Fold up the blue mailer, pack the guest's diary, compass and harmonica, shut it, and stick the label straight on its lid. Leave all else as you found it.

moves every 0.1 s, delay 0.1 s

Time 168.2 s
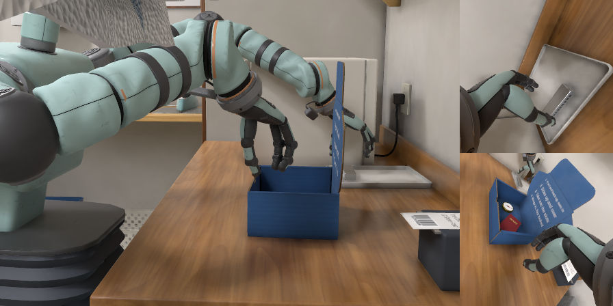C510 R513538459507600505579492561029t513518604i518560605m504560605e445517390 L571555588503595530401500511067t513500605i518421606m503421605e485484611

hold
L498501500t500495500i500505500m500506500
L498506499t500490500i500510500m500512500
L499510499t500489500i500511500m500512500
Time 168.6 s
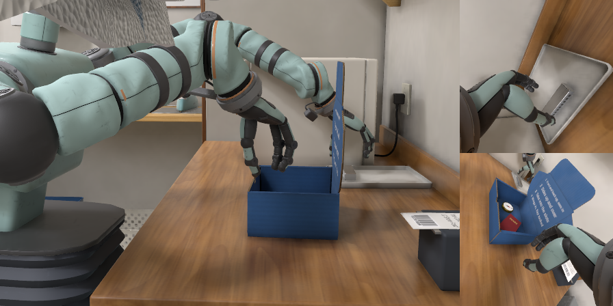C510 R513538459507600505579492561029t513518604i518560605m504560605e445517390 L570556588503595530401500511062t513498605i518424606m503424605e485484611

L499511499t500491500i500504500m500505500
L498510499t500497500i500504500m500503500
L498509499t500501500i500501500m500500501
L498508500t500497500i500504500m500502500
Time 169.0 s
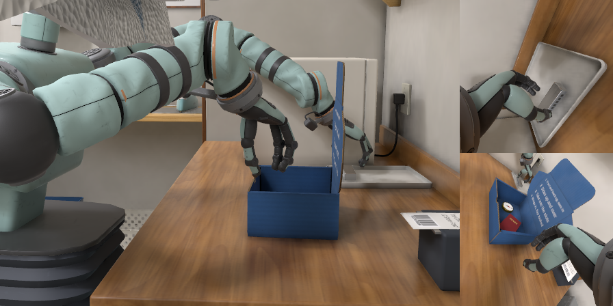C510 R513538459507600505579492561029t513518604i518560605m504560605e445517390 L570561588503595530401500511044t513489605i518432606m503433605e487486611

L499506500t500499500i500502500
L499506500t500496499i500504499m500502499
L498506500t500499500i500500499m500501500
L498504500i500499500
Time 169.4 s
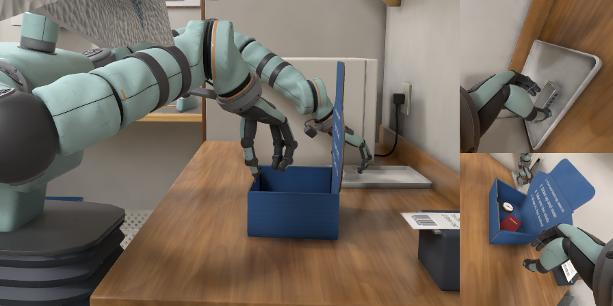C510 R513538459507600505579492561029t513518604i518560605m504560605e445517390 L570565588503595530401500511039t513487604i518436605m503434605e488488610

L499501500
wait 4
L498498500
hold
hold
hold
Lt500495500i500505500m500505500
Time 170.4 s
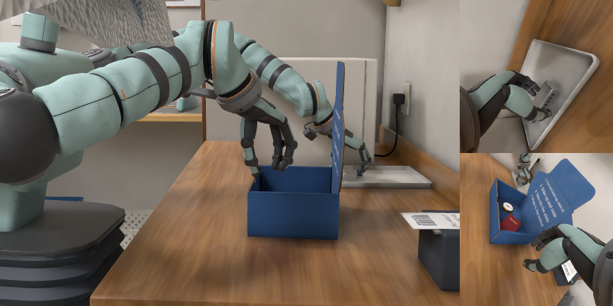C510 R513538459507600505579492561029t513518604i518560605m504560605e445517390 L570566588503595530401500511040t513487605i518434605m503435605e488489610

hold
Lt500495500i500505500m500505500
Lt500495500i500505500m500505500
Lt500495500i500505500m500505500
